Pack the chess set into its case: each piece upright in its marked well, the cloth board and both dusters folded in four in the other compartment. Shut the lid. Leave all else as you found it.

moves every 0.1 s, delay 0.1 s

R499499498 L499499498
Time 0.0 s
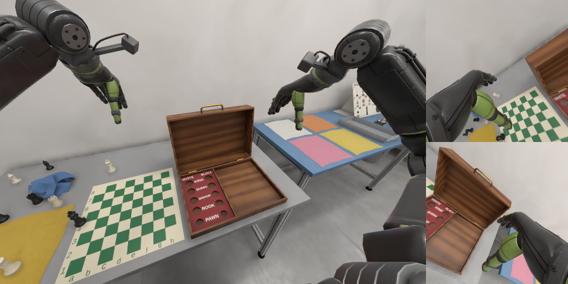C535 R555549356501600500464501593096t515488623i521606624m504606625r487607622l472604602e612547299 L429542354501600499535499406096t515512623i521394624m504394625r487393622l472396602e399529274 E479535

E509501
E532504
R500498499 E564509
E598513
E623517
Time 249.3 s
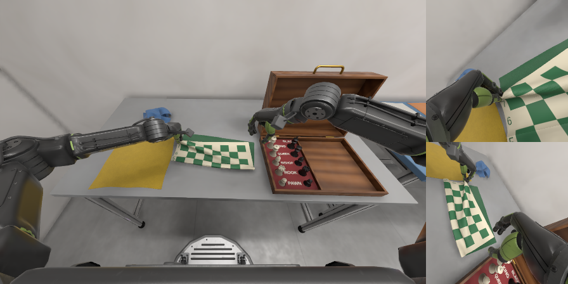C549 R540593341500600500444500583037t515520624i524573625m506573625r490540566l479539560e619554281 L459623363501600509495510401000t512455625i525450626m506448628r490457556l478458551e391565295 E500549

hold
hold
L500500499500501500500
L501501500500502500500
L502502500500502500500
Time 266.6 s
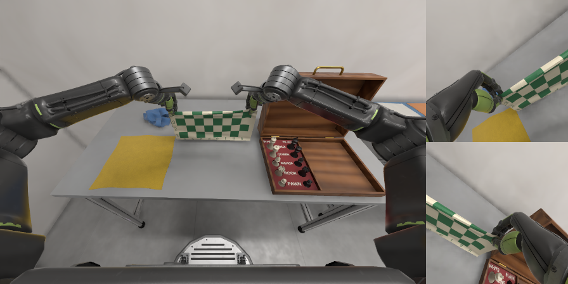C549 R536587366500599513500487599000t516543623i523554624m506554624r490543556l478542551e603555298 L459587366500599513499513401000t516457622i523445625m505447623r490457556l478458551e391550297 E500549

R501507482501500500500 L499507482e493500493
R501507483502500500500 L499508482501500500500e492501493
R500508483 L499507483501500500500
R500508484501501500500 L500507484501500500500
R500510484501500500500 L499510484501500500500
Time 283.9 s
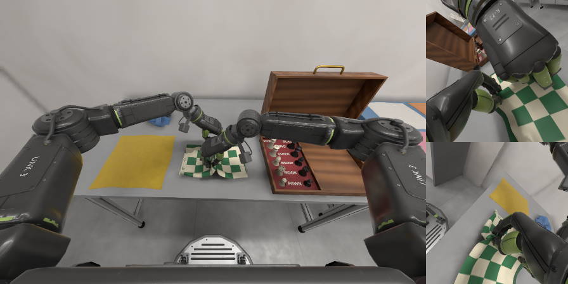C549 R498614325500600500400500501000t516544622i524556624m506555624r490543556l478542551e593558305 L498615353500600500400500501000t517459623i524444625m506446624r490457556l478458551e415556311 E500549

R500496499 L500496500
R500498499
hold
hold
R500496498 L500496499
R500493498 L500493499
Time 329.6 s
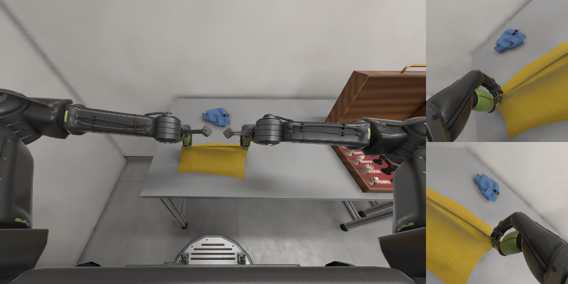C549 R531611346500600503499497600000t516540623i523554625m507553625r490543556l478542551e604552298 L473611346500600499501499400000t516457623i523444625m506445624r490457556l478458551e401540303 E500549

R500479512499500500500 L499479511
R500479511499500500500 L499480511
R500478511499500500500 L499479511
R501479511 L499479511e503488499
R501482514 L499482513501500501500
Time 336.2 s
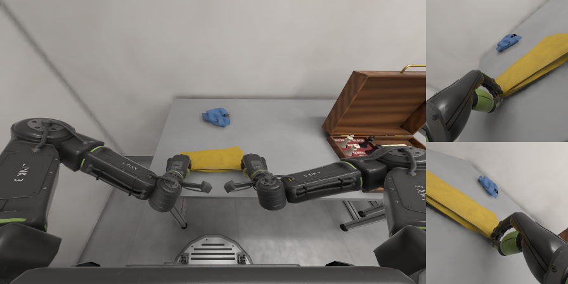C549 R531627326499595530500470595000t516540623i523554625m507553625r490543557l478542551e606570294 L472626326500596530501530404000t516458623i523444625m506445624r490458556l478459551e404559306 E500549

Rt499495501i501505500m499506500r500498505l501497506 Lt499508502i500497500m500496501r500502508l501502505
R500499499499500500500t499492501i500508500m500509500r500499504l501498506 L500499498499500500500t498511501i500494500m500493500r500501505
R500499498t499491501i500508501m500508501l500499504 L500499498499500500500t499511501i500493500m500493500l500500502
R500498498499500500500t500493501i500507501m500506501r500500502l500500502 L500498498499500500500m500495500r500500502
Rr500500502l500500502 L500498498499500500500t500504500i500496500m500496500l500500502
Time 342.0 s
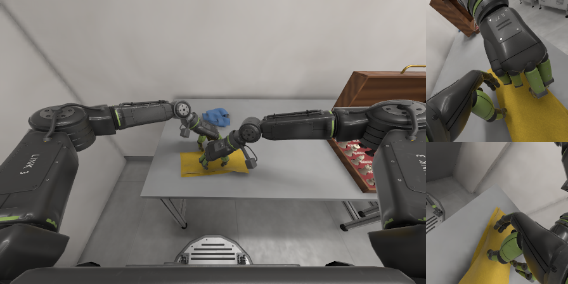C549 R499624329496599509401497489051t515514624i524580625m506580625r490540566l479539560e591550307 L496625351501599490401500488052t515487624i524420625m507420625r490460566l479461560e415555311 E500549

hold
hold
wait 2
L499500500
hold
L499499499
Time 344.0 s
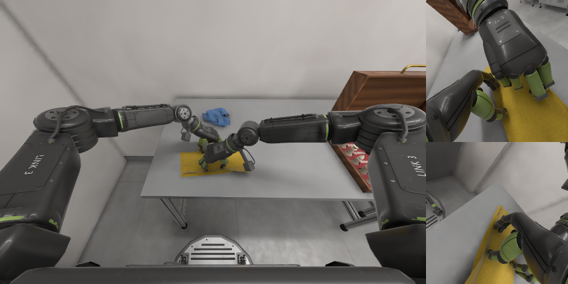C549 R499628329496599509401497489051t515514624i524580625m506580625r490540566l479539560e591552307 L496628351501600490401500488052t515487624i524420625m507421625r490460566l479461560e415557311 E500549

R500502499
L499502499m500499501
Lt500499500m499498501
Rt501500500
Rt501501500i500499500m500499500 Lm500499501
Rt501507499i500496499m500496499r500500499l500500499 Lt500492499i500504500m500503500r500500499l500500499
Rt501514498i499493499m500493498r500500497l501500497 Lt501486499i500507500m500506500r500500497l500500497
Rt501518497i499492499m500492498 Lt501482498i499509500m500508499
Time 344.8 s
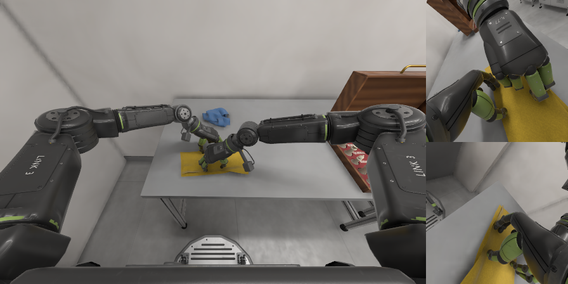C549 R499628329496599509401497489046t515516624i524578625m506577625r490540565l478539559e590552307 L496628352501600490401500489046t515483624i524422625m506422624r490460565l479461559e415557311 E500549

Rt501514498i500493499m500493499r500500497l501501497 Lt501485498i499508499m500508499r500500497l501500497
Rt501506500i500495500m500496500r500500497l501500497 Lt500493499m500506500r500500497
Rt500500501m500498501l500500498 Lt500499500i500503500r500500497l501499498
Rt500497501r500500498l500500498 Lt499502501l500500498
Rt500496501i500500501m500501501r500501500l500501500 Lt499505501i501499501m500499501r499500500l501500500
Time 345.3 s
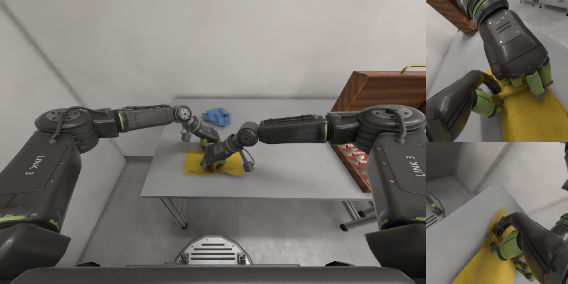C549 R499628329496599509401497489024t515530623i523570625m506569624r490540560l479539555e591552307 L496628351501600490401500488021t516468623i523432625m506432624r490460560l479460554e415557311 E500549

Rt500493502i501502501m500503501r500500503l500500503 Lt499509501i501496500m500497501r500500503l500500502
Rt500491502i501504501m500505501r500500504 Lt499511502i501495501m500495502r500500504l500500502
Rt500492501r500500504l500500503 Lt500509501m500494501r500500504l500500503
Rt500492501i500503500l500500502 Lt500508501i500498500m500494502l500500503
Ri500502500r500500502 Lr500500502l500500502
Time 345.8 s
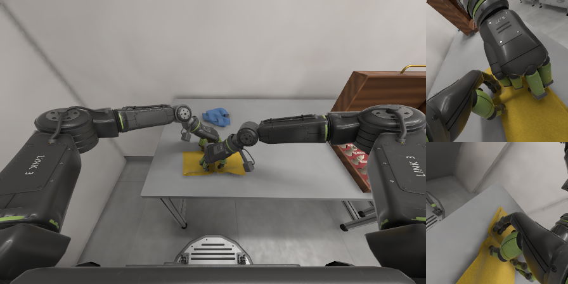C549 R499628329496599509401497489036t514522624i524573626m506574625r490540565l479540559e591552307 L496628352501600490401500488037t515479624i524427626m506428624r490460565l479460558e415557311 E500549

Rt501494500i500502500 Lt500505501m500496502l500500501
Rt501500500i500500499 Lt499500500m500498501
Rt501507499i500497499m500497499 Lt500491499i500503500m500502500r500500499
Rt502513498i500494499m500495498r500500497l500500498 Lt501484497i499506499m500505499r500500497l500500498
Rt502518496i499492499m500492498 Lt501481496i499508498m499507498
Rt502514497i499493499r500500497l501500497 Li499507499m499507499r500500497l501500497
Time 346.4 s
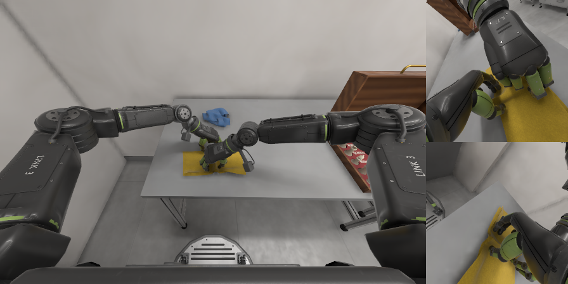C549 R499628329496599509401497489026t515529623i524570624m506570624r490540564l478539558e590552307 L496628352501600490401500488024t516470623i523431625m506431624r490460564l479460558e415557311 E500549

Rt501509498i499494499m500495499r500500497 Li500505500r500500497
Rt501506499i500495500m500496500l501501498 Lt500496499i500504500m500504500r500500497l501499498
Ri500495500r500500497l500500498 Lt500497500r500500497l500500498
Rt501504500m500497500l500500498 Lt500497500i500503500m500503500r500500497l500500498
Rt500504499i500496499m500497499r500500497l500500498 Li500503500m500503500l500500498
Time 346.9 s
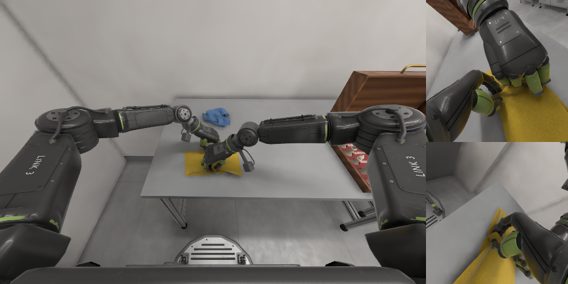C549 R499628329496599509401497489007t516540621i523563624m506562623r491540560l479540554e591552307 L496628351501600490401500489007t516460621i523438624m506438623r490460560l479460554e415557311 E500549

Rt500504499i500496499m500497499l500501498 Lt500497499i500503499m500503500r500499498l500499498
Rt501505499i500495499m500497500r499501498l500501498 Lt500495499i500504499m500504500
Rt501503499 Lt500497500i500502500m500503500l500499499
Rt501502500i500497500r500501499l500501499 Lt500499500m500502500r499499499l500499499
Rt500500501i500498500m500500501r500502499 Lt499501501i500500501m500501501
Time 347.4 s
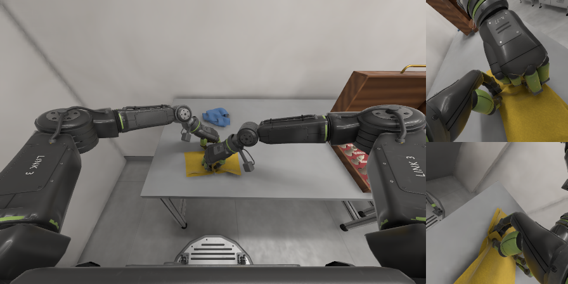C549 R499628329496599509401497489003t516541622i523560624m506559623r490542556l478542551e591552307 L496628351501600490401500489002t516458621i523442624m506441623r490459557l478458551e415557311 E500549

Rt500498501i500499500m500501501 Lt499503502m500500501r499498499
Rt500497501 Lt499504502i500499501r500499500l500500501
Ri500500501m500501501r500500502l500499502 Lr500500502l501501502
Rt500497501r500499503 Lt499504501r500501503l501501503
Rr500499503l501499503 Lr500501503
Rt500498501m500501500r500499503 Lt499504502m500499501r500500503l500501502
R500500499t500498501i500501500r500499503l501499502e499496501 L500500499t499504502l500501502
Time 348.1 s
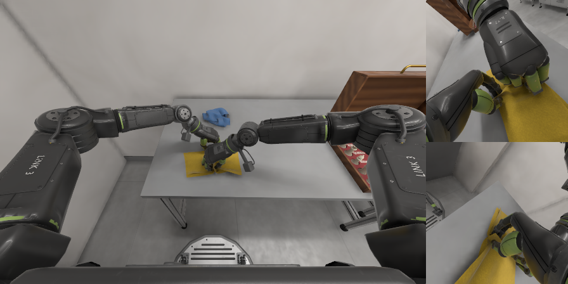C549 R499628329496599509401497489007t515537623i523560625m506560625r490541559l479540554e591552307 L496628351501600490401500488005t516460622i523441625m506441624r490459560l479459554e415557311 E500549

R500499499l500499502 L500499499r500500502l500501502
Rt500498501r500500502l500500502 Lr500501502
R500499500r500500502l500500502 Ll501500502
Lr500500502
R500499499r500500501
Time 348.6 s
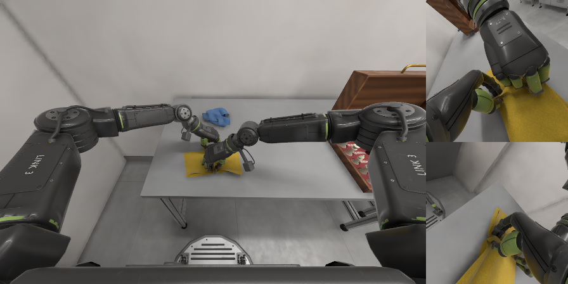C549 R499628329496599509401497489010t515535624i523561625m506561625r490541563l479540557e590551307 L496627351501600490401500489007t516462624i523441625m506440625r490460563l479460557e416556311 E500549

Rt501502499i500499500m500499500 L499500499r500500501
Rt501504499i500498500m500498500r500500499l500500499 Lt499503500l500500501
Rt501507498i500497499m500497499r500500498l500500498 Lt499502500r500500502l500501502
Rt502514495i499493497m500494497r500500497 Lt500494498i500503499m500503499r500500501l500500501
Rt503521491i498489496m499490496r500500497l501501498 Lt501486495i499507497m500506497r500500498l500500498
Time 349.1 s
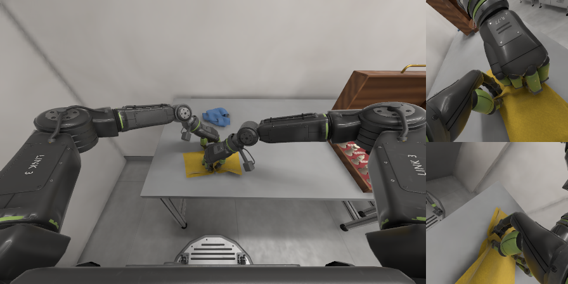C549 R499628329496599509401497489002t515541622i523558624m506558623r490541562l478540556e590551307 L496627351501600490401500489006t516462623i523441625m506441625r490459566l479461559e415556311 E500549

Rr500500497l501501498 Lt502479491i499510496m500510495l501500497
Rl501501498 Lt502482492i499509497r500500497l501500497
Rt503519492i499490497r500501497l500501498 Lr500500497l501499498
Rl500500498 Ll500500498
Rm500492496l500501498 Lt502482492r500500497l500500498
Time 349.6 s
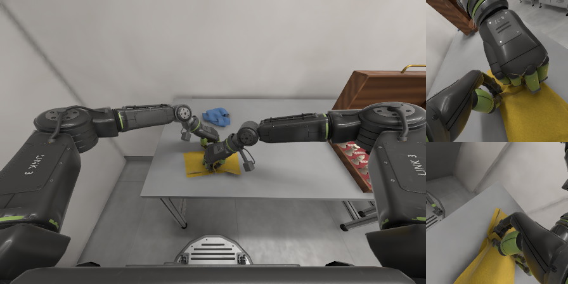C549 R499627329496599509401497489001t515541623i523557625m506556623r490542557l479541552e590551307 L496627351501600490401500489000t516457622i524444624m507442624r490460561l479460555e415556311 E500549

Rt503520491i499489496m500491496r499501499 Lm499509496l500500498
Rr499501499l500501499 Li498509496r500499497l500499498
Ll500499498
R500499499r500501499 L500499499r500499498l500499498
R500497499 L500497499
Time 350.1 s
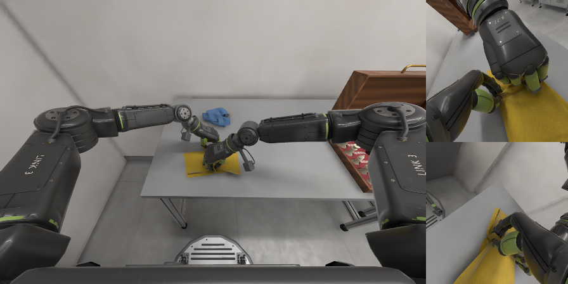C549 R499627329496599509401497489000t516541623i524557625m506556624r490543556l478542551e590551307 L496627351501600490401500489000t516457622i524444624m506442624r490459557l478459552e415556311 E500549

R500494499 L500494499r499499499l500499499
R500490499 L500490499
R500487498 L500487499r500499499
R500485498 L500485499r500499499
R499485499e501498499 L500485500e500491500
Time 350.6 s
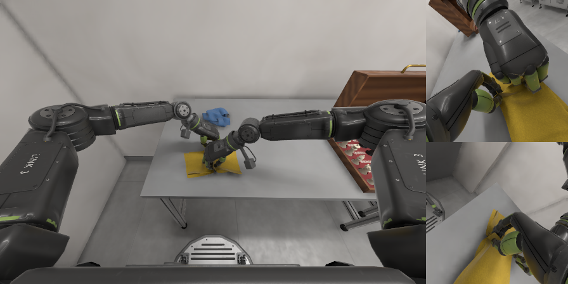C549 R499623329496599509401497489000t516541623i524557625m506556624r490543556l478542551e591548306 L496622351501600490401500489000t517456622i524443624m506443624r490457556l478458551e415554311 E500549

R499486499e501493499 L500486500e501490500
R500487499 L500486499
R500486499 L500486499
R500486498 L500486499
R499486498 L500486499
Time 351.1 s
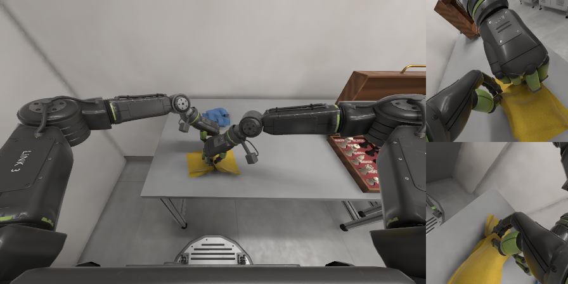C549 R499616329496599509401497489000t516541623i524557625m506556624r490543556l478542551e592545306 L496616351501600490401500489000t517456622i524443624m506443624r490457556l478458551e414550311 E500549

R500486499 L500486499
R500486499 L500486499
R500487499 L500487499
R500489499 L500489499
R500491499 L500492500
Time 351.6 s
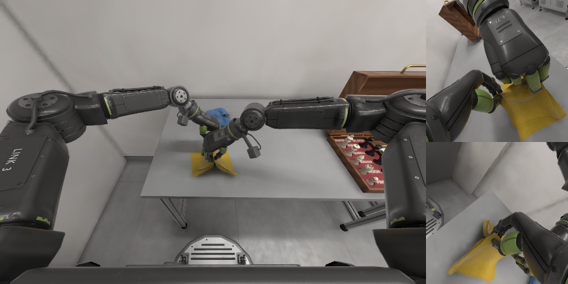C549 R499610329496599509401497489000t516541623i524557625m506556624r490543556l478542551e593542305 L496609351501600490401500489000t517456622i524443624m506443624r490457556l478458551e413547310 E500549

L500495500
hold
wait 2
R500494498 L500494499
R500488498e499492499 L500488499
R500482499 L500482499e499489498
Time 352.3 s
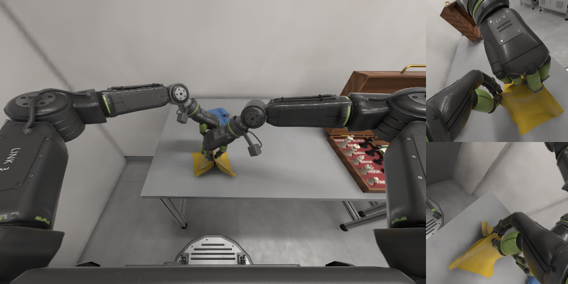C549 R499607328496599509401497489000t516541623i524557625m506556624r490543556l478542551e593540304 L496607351501600490401500489000t517456622i524443624m506443624r490457556l478458551e413545310 E500549

R499478498 L500478499e501487499
R499476499 L500476499e501488499
R500476499 L500476499e501489499
R500476499 L500476499
R499475499500501500500 L501476500500501500500
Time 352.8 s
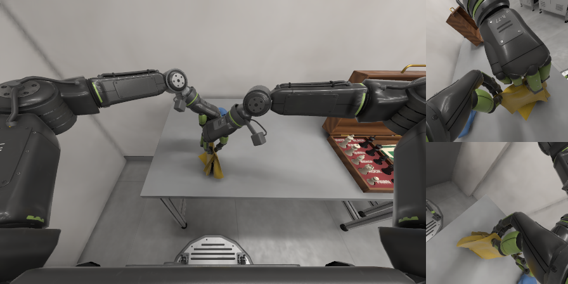C549 R499595329496599509401497489000t516541623i524557625m506556624r490543556l478542551e594534303 L496595351501600490401500489000t517456622i524443624m506443624r490457556l478458551e413538309 E500549

R498476499500503500500 L501476499500503500500
R498475498500503499500 L501476499500503500500
R498476498500503499500 L501476499500503500500
R498476498500503499500e497484496 L502475500500503500500
R498476498500504499500 L502476499500504500500e507490500
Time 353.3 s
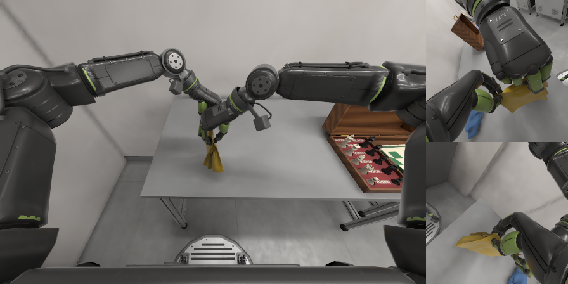C549 R499583329498600510400498494000t516541623i524557625m506556624r490543556l478542551e593527301 L497583351501600490400500493000t517456622i524443624m506443624r490457556l478458551e415534309 E500549

R498475498500504499500 L501476499500504500500e507489500
R498475498500503499500 L501475499500503500500e508490501
R498477499500503500500 L502477500500503500500e508491500
R498481499500503500500 L501481500e507494501
R499486498 L500486499500502500500e505496501
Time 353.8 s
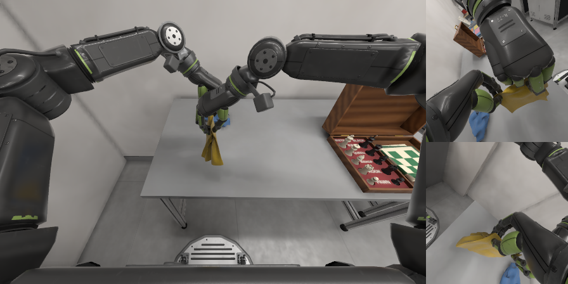C549 R498571329499600510400499500000t516541623i524557625m506556624r490543556l478542551e592520299 L498571352500600490400500500000t517456622i524443624m506443624r490457556l478458551e418529309 E500549

R499492498 L500492499
hold
hold
hold
hold
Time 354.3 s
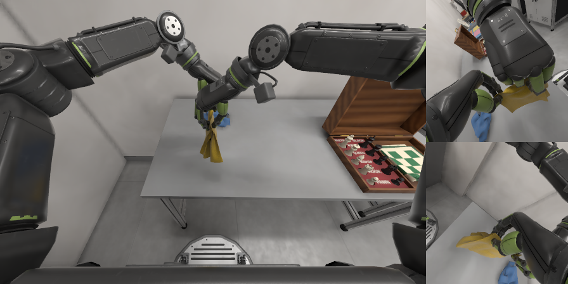C549 R497568328500600510400500501000t515541623i524557625m506556624r490543556l478542551e592519299 L498568352500600490400500501000t517456622i524443624m506443624r490457556l478458551e419528309 E500549

hold
hold
B500497500
B500492500
B500486500
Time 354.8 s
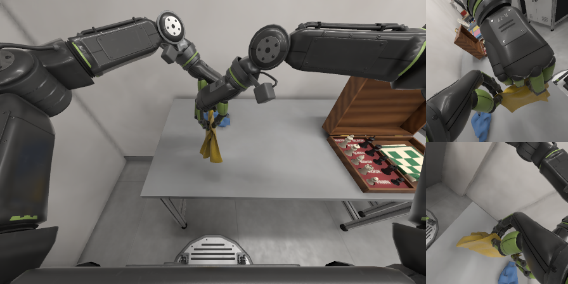C549 R498569328500600510400500501000t515541623i524557625m506556624r490543556l478542551e593519299 L498568352500600490400500501000t517456622i524443624m506443624r490457556l478458551e420528309 E500549

B500482500
B500477500
B500472500
B500468500
B500464500
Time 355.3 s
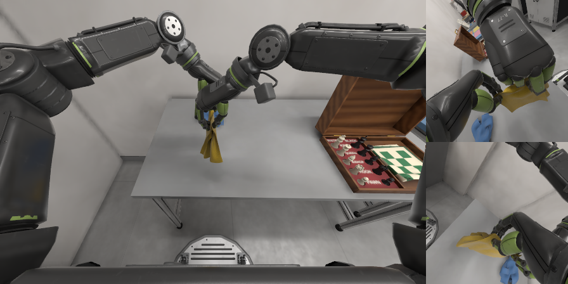C549 R498569328500600510400500501000t515541623i524557625m506556624r490543556l478542551e594519299 L498568352500600490400500501000t517456622i524443624m506443624r490457556l478458551e421528309 E500549

B500460500
B500456500
B500453500
B500449500
B500446500
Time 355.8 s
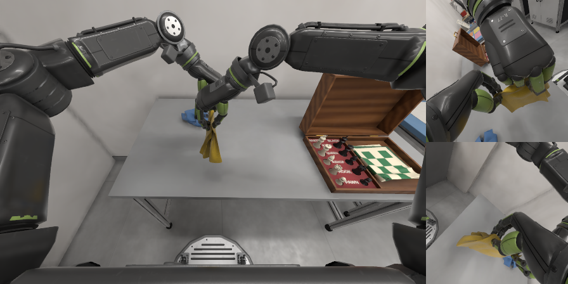C549 R498569328500600510400500501000t515541623i524557625m506556624r490543556l478542551e595519299 L498568352500600490400500501000t517456622i524443624m506443624r490457556l478458551e422528309 E500549

B500443500
B500441500
B500437500
B500435500
B500433500
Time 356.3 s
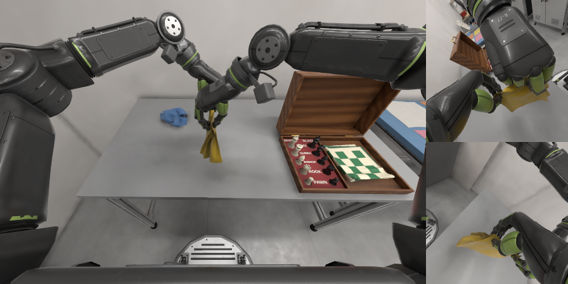C549 R498569328500600510400500501000t515541623i524557625m506556624r490543556l478542551e596519299 L498568352500600490400500501000t517456622i524443624m506443624r490457556l478458551e423528309 E500549

B500433500
B500432500
B500430500
B500429500
B500429500
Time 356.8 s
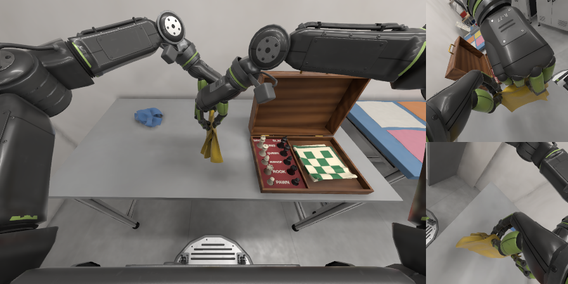C549 R497569328500600510400500501000t515541623i524557625m506556624r490543556l478542551e596519299 L498568352500600490400500501000t517456622i524443624m506443624r490457556l478458551e423528309 E500549

B500428500
B500430500
B500430500
B500431500
B500432500
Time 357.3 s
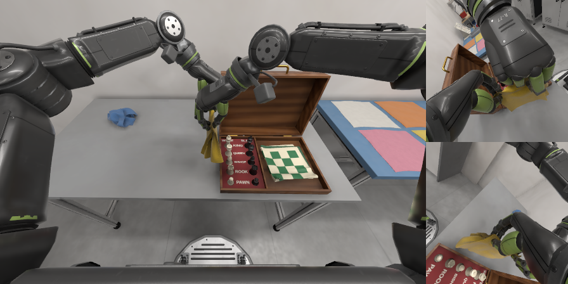C549 R497569328500600510400500501000t515541623i524557625m506556624r490543556l478542551e595519299 L498568352500600490400500501000t517456622i524443624m506443624r490457556l478458551e422528309 E500549

B500435500
B500436500
B500438500
B500441500
B500444500
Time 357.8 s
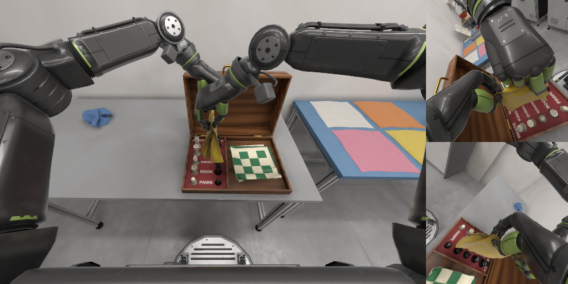C549 R497569328500600510400499501000t515541623i524557625m506556624r490543556l478542551e594519299 L498568352500600490400500501000t517456622i524443624m506443624r490457556l478458551e422528309 E500549

B500447500
B500450500
B500454500
B500458500
B500462500
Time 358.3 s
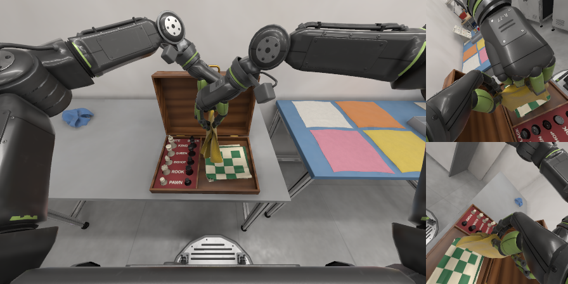C549 R497569328499600510400499501000t515541623i524557625m506556624r490543556l478542551e593519299 L498568352500600490400500501000t517456622i524443624m506443624r490457556l478458551e420528309 E500549

B500466500
B500470500
B500474500
B500479500
B500484500
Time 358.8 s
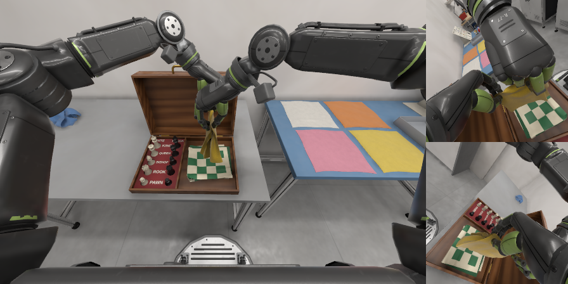C549 R497569328499600510400499501000t515541623i524557625m506556624r490543556l478542551e592519299 L497568352500600490400500501000t517456622i524443624m506443624r490457556l478458551e419528309 E500549

B500488500
B500493500
hold
hold
hold
